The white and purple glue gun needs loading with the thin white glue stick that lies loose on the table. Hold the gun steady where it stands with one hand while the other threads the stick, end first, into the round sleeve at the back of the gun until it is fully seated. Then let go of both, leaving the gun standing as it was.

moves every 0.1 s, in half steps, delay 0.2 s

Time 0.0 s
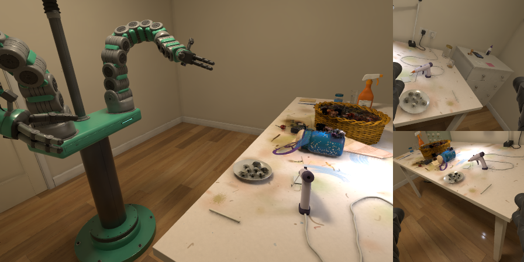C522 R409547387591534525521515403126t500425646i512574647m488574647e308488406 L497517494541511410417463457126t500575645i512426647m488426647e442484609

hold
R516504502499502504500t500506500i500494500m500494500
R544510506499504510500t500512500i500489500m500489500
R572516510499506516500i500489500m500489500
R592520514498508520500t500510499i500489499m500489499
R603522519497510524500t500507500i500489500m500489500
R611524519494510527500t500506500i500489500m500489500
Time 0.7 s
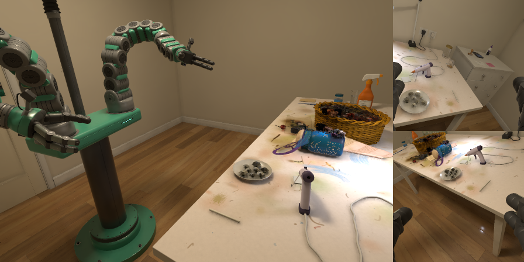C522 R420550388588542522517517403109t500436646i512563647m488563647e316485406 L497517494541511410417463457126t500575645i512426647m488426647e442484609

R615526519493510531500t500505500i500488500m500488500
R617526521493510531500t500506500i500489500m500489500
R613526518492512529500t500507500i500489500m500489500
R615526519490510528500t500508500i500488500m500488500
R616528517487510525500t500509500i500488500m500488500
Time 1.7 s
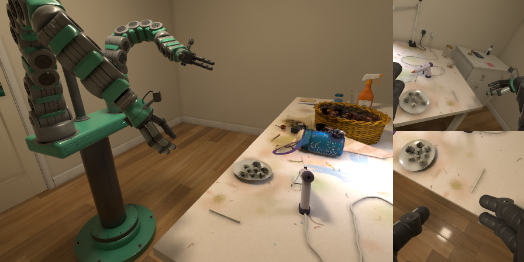C522 R478565396560580501496504400057t500458646i512532647m488532647e392471426 L497518494542511410417463457126t500575645i512426647m488426647e442484609

R613534514479508502500t500506499i500493499m500493499
R613534514478508498500t500502500i500498500m500498500
R613534512475508493500t500503499i500497499m500497499
R612538509476508491500t500512497i500493498m500493498
R605534509477506487500t500503500i500501500m500501500
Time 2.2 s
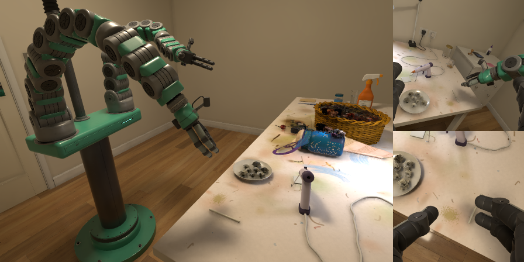C522 R508573399556581482489486402043t500467645i512527647m488527647e421484442 L497518494542511410417463457126t500575645i512426647m488426647e442484609

R598536507479506486500
R588532505481506486500
R586534504483506487500
R585532500484506485500
R585536495484508485500e551588496
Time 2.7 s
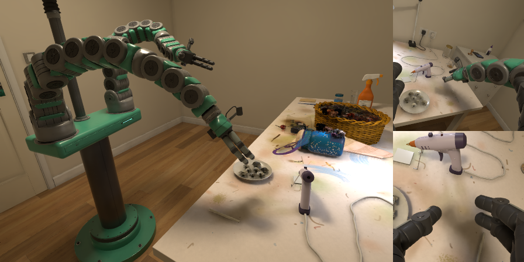C522 R534581401561571464482469407039t500471645i512528646m488528646e436505447 L497517494542511410417463457126t500575645i512426647m488426647e442484609

R584538489484508485500e558590500
R575538484485506487500e554590501
R558534479488506490500
R535526479491506493500
R515514485
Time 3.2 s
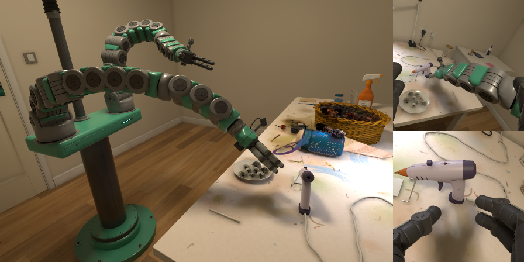C522 R555591398565559453473460412040t500471645i512528646m488528646e450528446 L497518494542511410417463457126t500575645i512426647m488426647e442484609

L500500500
R499502496499500498500
R500502500
hold
hold
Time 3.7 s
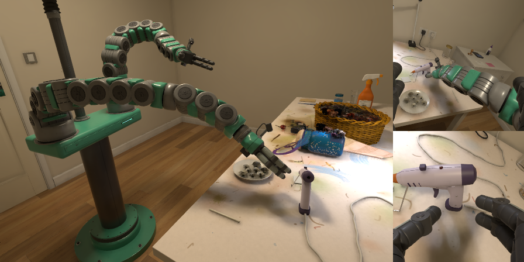C522 R558593396566556450470458414040t500471645i512528646m488528646e452538445 L497518494541511410417463457126t500575645i512426647m488426647e442484609

R502512492499498498500
R506526487497496495500
R510538480496496491500
R513542477496494486500
R515540475494492486500
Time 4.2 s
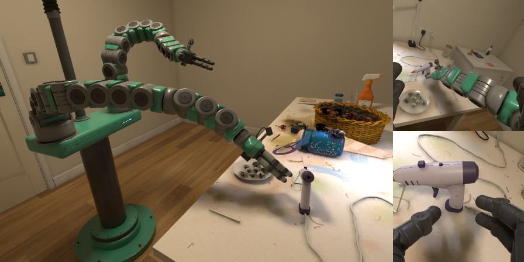C522 R559596395568554450471458414040t500471645i512528646m488528646e452541443 L497518494541511410417463457126t500575645i512426647m488426647e442484609

R521538479494492484500
R529532479494492484500
R528534475496494486500
R529522479496494486500 L500500500
R526524482497494489500
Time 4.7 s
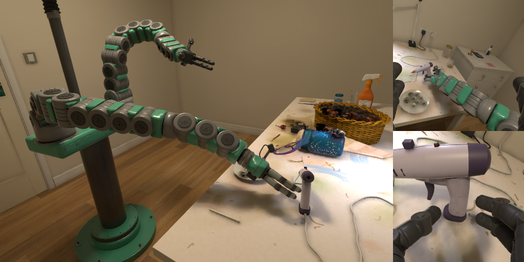C522 R565606389577542453471458414040t500471645i512528646m488528646e450561437 L497518494542511410417463457126t500575645i512426647m488426647e442484609

R522516488496496493500
R517506490497498495500
hold
hold
R500500500
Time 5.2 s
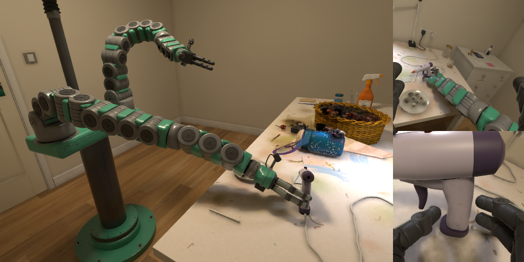C522 R570610385582536455471458414040t500471645i512528646m488528646e455570437 L497518494541511410417463457126t500575645i512426647m488426647e442484609

L500500500
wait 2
R500500500 L500500500
hold
Rt500505500i500495500m500495500
hold
Rt500505500
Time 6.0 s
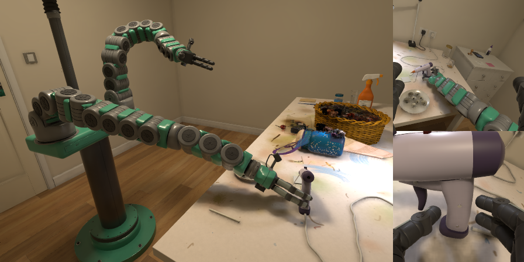C522 R570610385582536455471458414039t500471645i512527646m488527646e455570438 L497518494541511410417463457126t500575645i512426647m488426647e442484609

Rt500500501i500495500m500495500
Rt500499500i500495500m500495500
hold
Ri500495500m500495500
R500500500i500501500m500495500
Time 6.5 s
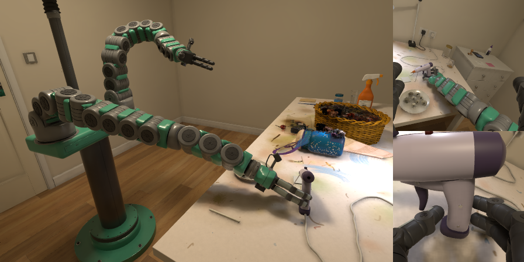C522 R570610385582536454471458414030t500474646i512521647m488520646e455570438 L497518494541511410417463457126t500575645i512426647m488426647e442484609

Ri500501500m500495500
Rt500505499i500497499m500498499
Rt500515496i500489497m500491497
Rt500523491i500482493m500485493
Rt500525490i500481493m500482492
Rt500525490i500481493m500481492
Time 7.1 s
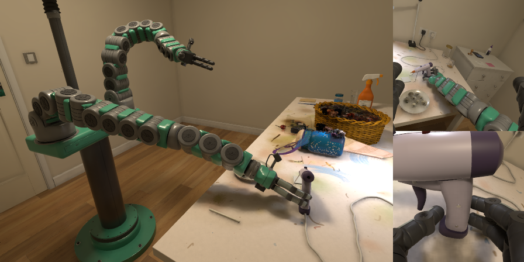C522 R570610385582536455471458414026t500475645i512518646m488517647e455570438 L497518494541511410417463457126t500575645i512426647m488426647e442484609

hold
Rt500524490
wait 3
R498500501
R493500504498498499500
R489500503498496499500
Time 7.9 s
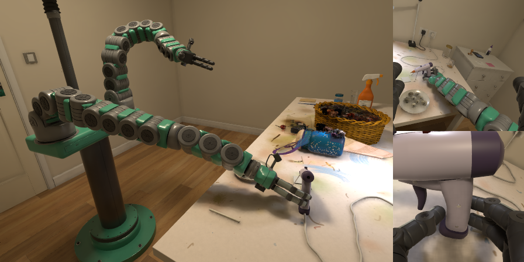C522 R570610385582536455471458414024t500476645i512518646m488517646e455570438 L497518494541511410417463457126t500575645i512426647m488426647e442484609

R488498505500496500500 L500500500
R490500507500496500500
R490500505500496500500
R493502504 L500500500
hold
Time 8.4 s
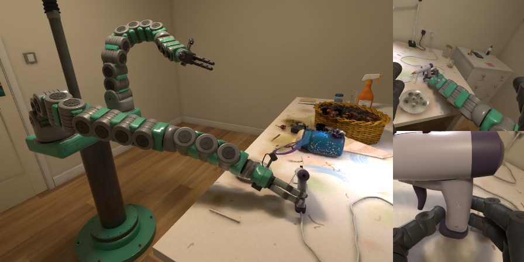C522 R568610387583535456473457414024t500476645i512518646m488516646e451572434 L497518494541511410417463457126t500575645i512426647m488426647e442484609

R498500499500498500500e497490495
hold
R500500500
hold
Rt500521492i500484494m500484494
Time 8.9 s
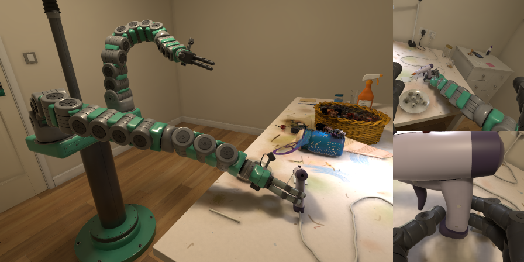C522 R567610387583535458474458413024t500476645i512518646m488517646e449571433 L497518494541511410417463457126t500575645i512426647m488426647e442484609

Rt500509498i500493498m500493498
Rt500499500i500501500m500501500
Rt500499500m500501500
Rt500499500i500502500m500502500
Rt500498500i500502500m500502500
Rt500496500i500505500m500505500
Rt500494500i500508500m500509500
Rt500496500
Rt500499500
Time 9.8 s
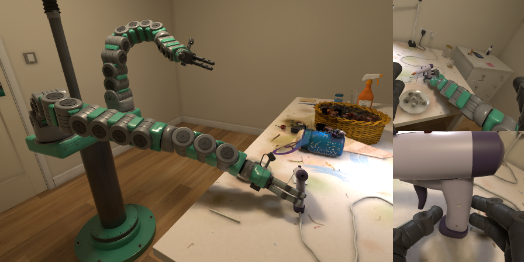C522 R567610387583535458474457413031t500472646i512521647m488520646e449571433 L497518494541511410417463457126t500575645i512426647m488426647e442484609

Rt500502500m500503500
hold
hold
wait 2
R493498504
R483494508e479496494
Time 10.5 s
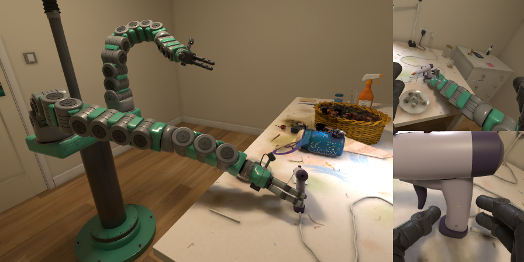C522 R567610387583535458474457413041t500470646i512528647m488528647e449571433 L497518494541511410417463457126t500575645i512426647m488426647e442484609

R471486513503502503500e471472492
R462478518504504507500e470446497
R449472517506508516500e474416505
R442468514507512527500e483394514
R441462508510516532500e492390521
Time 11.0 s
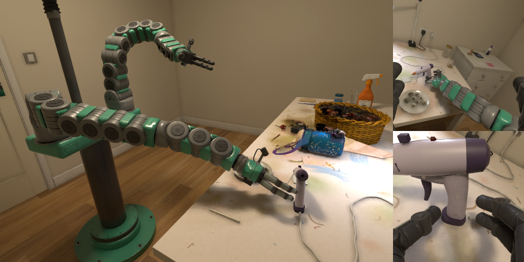C522 R559606391580541456473458413041t500470646i512528647m488528647e442563432 L497518494541511410417463457126t500575645i512426647m488426647e442484609

R443464504511518532500e500400521
R446470501511516532500e505412520
R452466499510514530500e508424517
R457468496508512523500
R465472498507510519500
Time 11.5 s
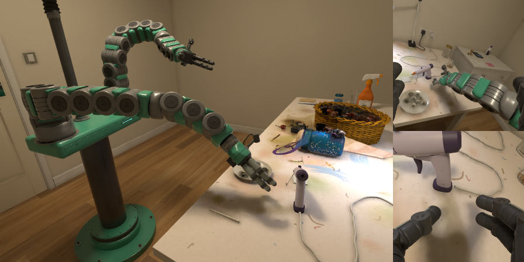C522 R545599391562561451473458413041t500470646i512528647m488528647e441543436 L497518494541511410417463458126t500575645i512426647m488426647e442484609

R480482498505506512500
R492490500 L500500500
hold
R500500500
hold
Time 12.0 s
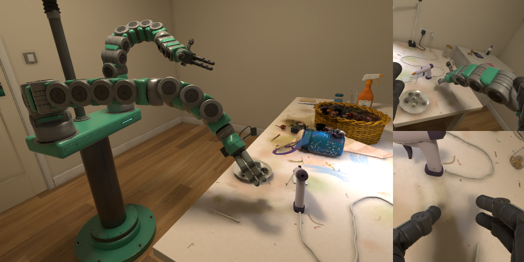C522 R538594391552570450472459413041t500470646i512528647m488528647e441534437 L497518494541511410417463457126t500575645i512426647m488426647e442484609

R500500500t500495501i500505501m500505501
Rt500485504i500518504m500518504
Rt500467503i500529503m500531503
Rt500461499i500538499m500534500
Rt500468496i500527497m500530496
Rt500483496i500520496m500519496
Rt500493498
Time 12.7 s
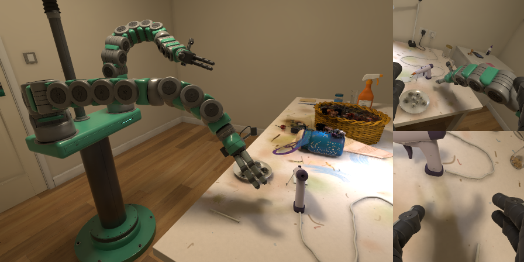C522 R538594391552570450472459413095t500443649i512554651m488555650e441534437 L497518494541511410417463457126t500575645i512426647m488426647e442484609

Rt500497499
Rt500499500
R498500499497498503500t500506500i500497500m500496500 L503504497499500502500t500497500i500504500m500504500
R486500498490486512500t500512500i500491500m500491500 L513520483496496507500t500491500i500509500m500509500
R474498497484474520500t500512500i500488500m500488500 L526538466494494515500t500488500i500512500m500512500
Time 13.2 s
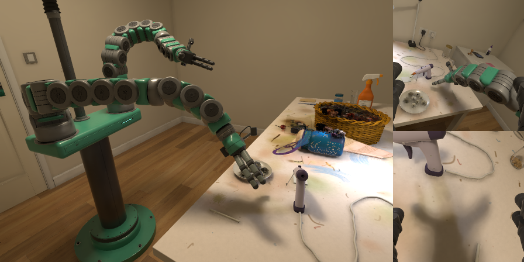C522 R538594391552570450472459413126t500425645i512574647m488573647e441534437 L497518494541511410417463457126t500575645i512426647m488426647e442484609

R465496492478464527500t500510500i500489500m500489500 L540552449489492524500t500489500i500511500m500511500
R460500495477458535500t500507500i500489500m500489500 L546558442487488530500t500492500i500511500m500511500
R459500490476452539500t500505500i500489500m500489500 L550568435484486533500t500493500i500511500m500511500
R462500493476448541500t500505500i500489500m500489500e475488478 L552570434483484537500t500494500i500511500m500511500
R461504491478448541500t500505500i500489500m500489500e475500472 L555572432481482538500t500494500i500511500m500511500
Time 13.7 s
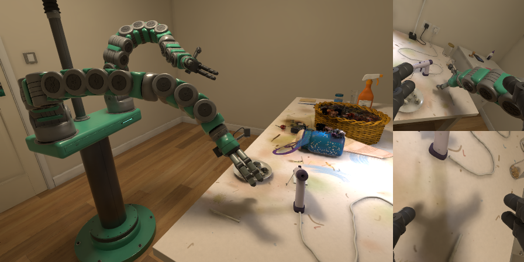C522 R531594390550572452503443418102t500440646i512560647m488559647e437526438 L505528484544512411427448456104t500561646i512440647m488440647e452489597

R462504493480446542500t500507499i500489497m500489495e481498474 L553574432478480540500t500494500i500511500m500511500e540546403
R467504493482444541500t500508499i500489493m500488491e490486478 L555570432478480541500t500493500i500511500m500511500e533542399
R467506493484444541500t500508500i500488488m500488486e491492474 L557572431476480541500t500492500i500512500m500512500e529538392
R467508493485442539500t500508497i500488486m500488488 L553570430474478540500t500491500i500512500m500512500e521542390
R469512493486440540500t500509494i500489490m500489492 L555572432474478540500t500491500i500505500m500505500e516542386
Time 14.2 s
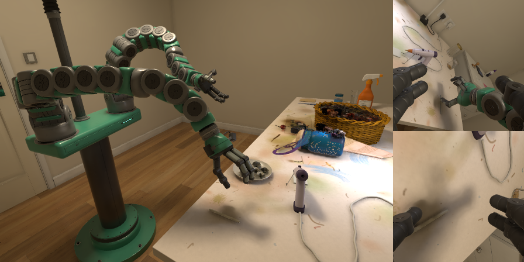C522 R521595388544580460559440446076t500449645i512542645m488541643e432523432 L519547467552514416457419460079t500552646i512457647m488457647e464502575

R471516494489440538500t500509490i500490494m500489496 L553570430471478542500t500491500i500505500m500505500e510544384
R473516494491440537500t500510487i500491498m500491498 L557570431472478540500t500491500i500503500m500503500
R474518490493438533500t500511489i500494499m500494499 L555568431471478537500i500501500m500501500
R475524493494438534500t500509493i500495500m500496500 L557570431471478537500t500494499i500507499m500507499
R479526494497438532500t500507497i500496500 L557566433471478535500t500498500i500501500m500501500
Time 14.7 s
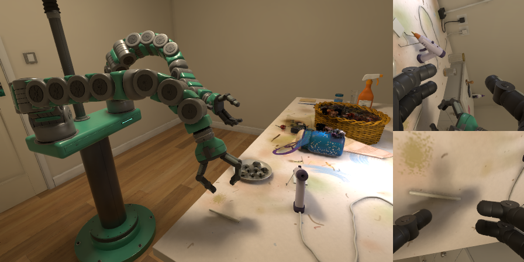C522 R513598387533589470593464494045t500463636i512526631m488524631e429527424 L534565449561515422495403477056t500540646i512467647m488467647e468513545

R485526496498440529500t500506499 L554558436472480532500t500496499i500503499m500503499
R484532498501442527500t500506500m500499500 L553558438475482528500t500497500i500498500m500498500
R490530497502444523500t500503500 L551558438476482526500
R492532498504444524500t500505499i500497499m500497499 L553554440476482524500
R494536498506446523500t500501500i500499500m500499500 L550550442477484522500
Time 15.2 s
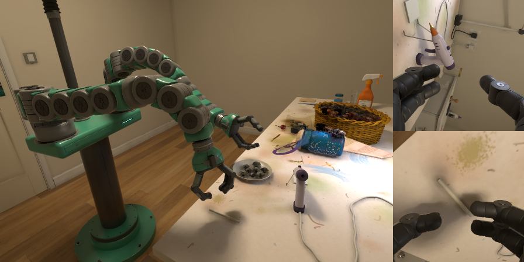C522 R507605385521596483588489546029t500474629i512520630m488520630e432535417 L548583432567517428527404503046t500533645i512470646m488470646e466530515

R496532499505452518500t500504499i500497499m500497499 L543542450480488517500
R499528498504462514500t500501501i500501501m500501501 L536534460486490513500e497574451
R500520500504476509500 L524522476491494508500e494554469
R500508500501490504500t500500501 L512504489495496503500
R500500500i500501500m500501500
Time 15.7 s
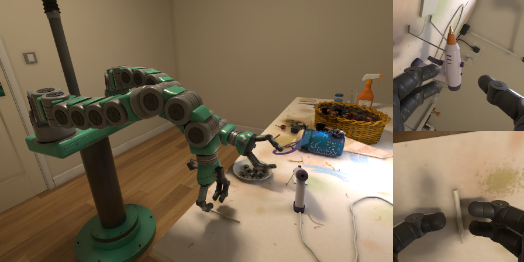C522 R505613385510599494560499580022t500479628i512518630m488518630e441544415 L560596418572518433543412522046t500532645i512469646m488469646e466550496

hold
R500500500500500500500
hold
R500500500
hold
hold
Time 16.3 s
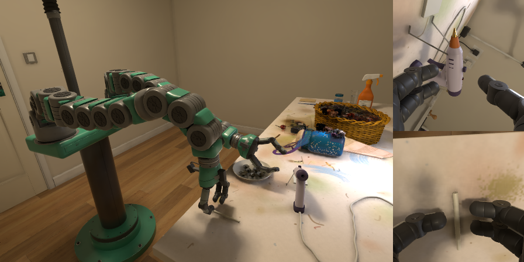C522 R505615385508600496556499583024t500479629i512519631m488520631e443545416 L562596417573517434543413525046t500532645i512469646m488469646e465553494

hold
R501502498
R501506498e502492501
R501510498e504484501
R502512501e505484504
R502512501500500500500e505494504
R501510498
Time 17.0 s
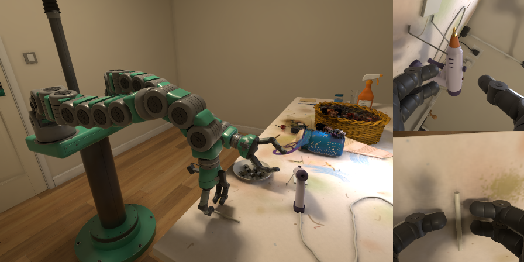C522 R505616385508600496556499583024t500479629i512519631m488520631e444543416 L562596417573517434543413525046t500532645i512469646m488469646e465553494

R500510500
R500512500
R500512500
R500512500 L501500498
R500510500
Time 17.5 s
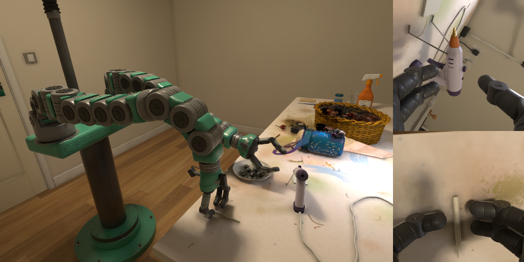C522 R506619385508600496556499583024t500479629i512519631m488520631e444544416 L562596417573517434543413525046t500532645i512469646m488469646e465553494

R500510500
R498510499
R500500500i500501501
Ri500501502
hold
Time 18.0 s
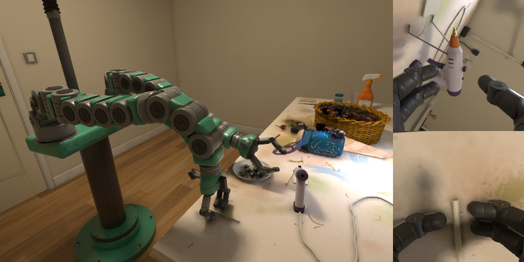C522 R506620385508600496556499583023t500479629i512519629m488520631e444545416 L562596417573517434543413525046t500532645i512469646m488469646e465554494

hold
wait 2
R498500499t500503500i500498501m500497500 L508506494
Rt500505500i500495500m500495500 L518510487
Rt500505500i500495500 L526514481e512546489
Rt500504500i500495500m500495500 L528518477502500501500e512556489
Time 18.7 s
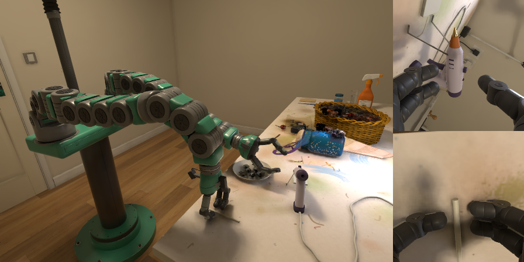C522 R506620385508600496556499583022t500480629i512519631m488519631e444544416 L563597416573517434543413525046t500532645i512469646m488469646e465554494

Rt500503500i500495500m500495500 L528514477e517558492
Rt500503500i500495500m500495500 L528510477e523554498
Rt500503500i500495500m500495500 L523510479e526550503
Rt500504500i500495500m500495500 L520502481
Rt500504500i500495500m500495500 L514510487
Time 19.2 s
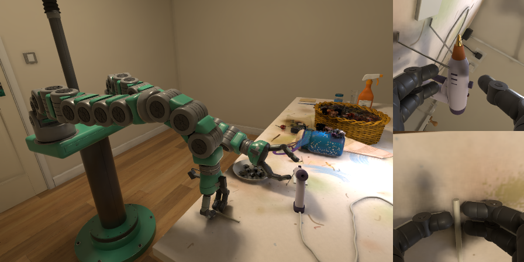C522 R506620385508600495556499583009t500486630i512511630m488512631e444544416 L570600410573518434543413524046t500532645i512469646m488469646e470567492

Rt500504500i500495500m500495500 L509502492
Rt500499500i500500501m500498500 L505498497498500499500
Rt500501498i500499499m500499498 Le509518513
Rt500503497i500499498m500498498
hold
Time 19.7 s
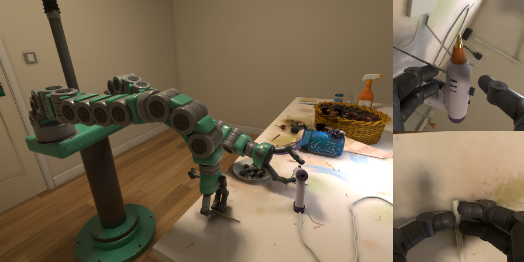C522 R506620385508600495556499583002t500488630i512508631m488507631e444544416 L573601407573518435544414525046t500532645i512469646m488469646e476578495

Ri500497499m500497499 L500498500
Rt500503499
hold
hold
hold
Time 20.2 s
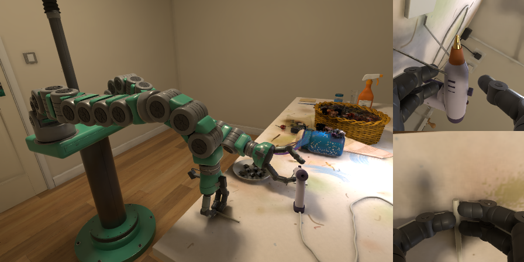C522 R506620385508600496556499583001t500489629i512507631m488507631e444544416 L573600407573518434543413525046t500532645i512469646m488469646e476579496

hold
L499500502
hold
hold
L499502498
hold
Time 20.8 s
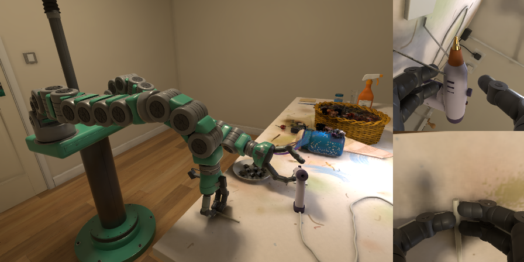C522 R506620385508600496556499583001t500489629i512507631m488507631e444544416 L573600407573518434543413525046t500532645i512469646m488469646e477580497

R502494499t500507497i500495497m500495497 Lt500495500i500505500m500505500
R502484499t500509495i500493496m500493496e507494504
R505474497501506498500t500510494i500492495m500492495e505480506 Lt500495500
R509466496499518496500t500510494i500491495m500491495e501470504 Lt500495500i500505500m500505500
R513466491498532491500e497460503 Lt500495500i500505500m500505500
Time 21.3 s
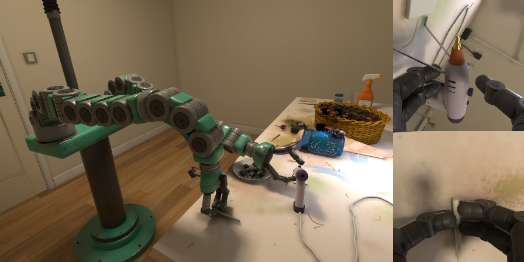C522 R506618384508600496557499582001t500489630i512507631m488507631e445544417 L573601407573518434543413525039t500528645i512473646m488473646e477580497

R517466490500544485500t500511493i500491494m500490494e494444505 Lt500495500
R522466488501554482500t500512492i500490494 Lt500495500i500505500m500505500
R522470490504560478500 Lt500495500i500505500m500505500
R523470486505564476500 L500500500t500495500i500505500m500505500
R523472486507564475500t500513491i500489493m500489493 Lt500496499i500503499m500503499
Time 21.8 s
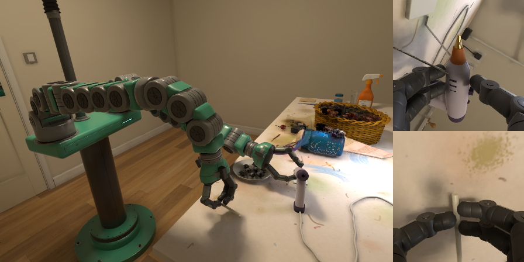C522 R511610382517598492582491557001t500489630i512507631m488507631e444533418 L573601407573518434543413525027t500521645i512478647m488478647e477580497

R527474487509562476500 Lt500487495i500510497m500509497
R523476486512562474500 Lt500479490i500517494m500516494
R525478486512562472500t500514490i500488492m500488493 Lt500476489i500519493m500518493
R522480488514560473500 Li500520492m500519493
R522482488516558473500
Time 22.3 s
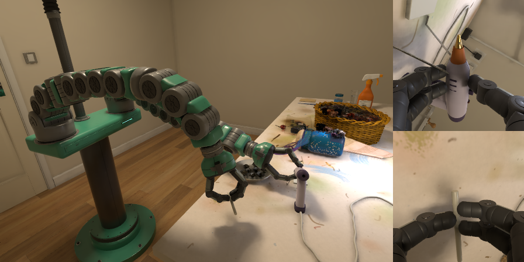C522 R517602378532594486595468502001t500489630i512507631m488507631e443523420 L573601407573518434543413525022t500518645i512479647m488480646e477580497

R524480488518560472500 Lm500519493
R525480486519558470500
R524484488521556469500
R522484488523556469500
R522486488525554470500
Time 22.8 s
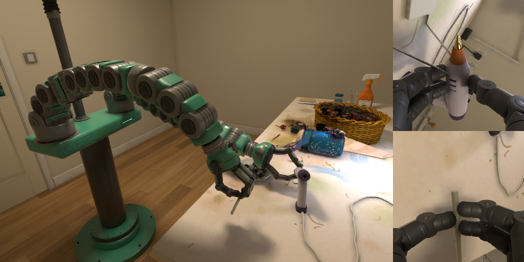C522 R524597374546587480571451449001t500489630i512507631m488507631e441520422 L573601407573518434543413525021t500518645i512480647m488481646e477580497

R524484488526554468500
R522486488528552467500
R526484489529550465500
R523488486531550465500
R527486487533548466500
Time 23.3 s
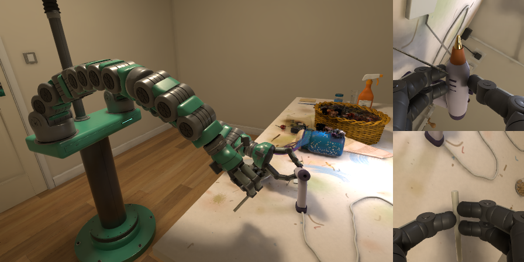C522 R530593371558577475522455413001t500489630i512507631m488507631e441520424 L573601407573518434543413525021t500518645i512480647m488481646e477580497

R525486486535546464500
R526486489535546464500
R525486486536544462500
R528484489538540463500
R525486484540540462500
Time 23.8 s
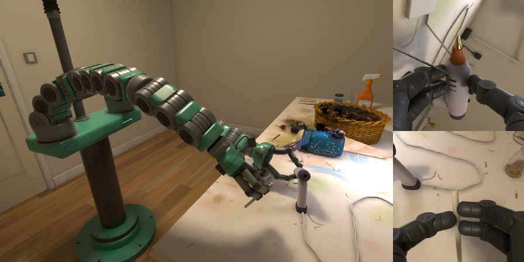C522 R537589368569566470472486405001t500489630i512507631m488507631e441525425 L573601407573518434543414525021t500518645i512480647m488481646e477580497

R531486488540538462500
R531490488542536462500
R532490489545534461500
R532488489543532460500
R535484487543530458500e512546501
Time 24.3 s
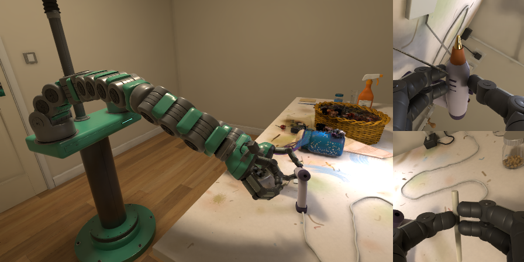C522 R545585364578552466444534424001t500489630i512507631m488507631e442532426 L573601407573518434543413525021t500518645i512480647m488481646e477580497

R535482485545530459500e515550498
R537488488545526461500e515546492
R536492490542522464500e512540487 L500500500
R537492496531514473500e513534485
R537494502515508485500e513534485
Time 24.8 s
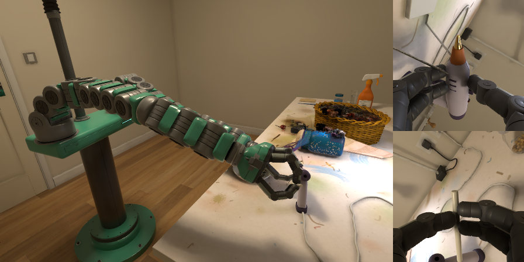C522 R555581360585537463451580466001t500489630i512507631m488507631e446543424 L573601407573518434543414525021t500518645i512480647m488481646e476580497

R530498504506504493500e511530491
R515504504
hold
L500500500
R501496498
